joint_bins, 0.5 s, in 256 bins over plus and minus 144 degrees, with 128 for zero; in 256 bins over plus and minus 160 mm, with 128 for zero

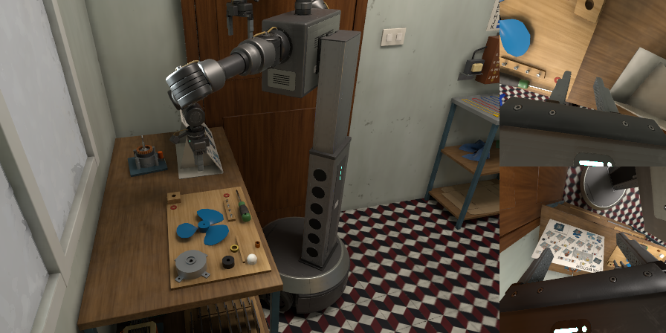R joints 145 -2 -92 109 -61 50 137, 311 45 534, -1 0 -100, -97 24 1, 110. L joints 91 90 -123 134 -66 -22 2, 236 476 138, 0 0 -100, 79 -61 0, 40. Torso joints 851. Base. Camera -556 1378 842, 45 -73 -52, -85 -52 -2

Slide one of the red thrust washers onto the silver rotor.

128 128 128 128 128 128 128 255 112 126 117 127 155 114 114 94 127 128 128 128
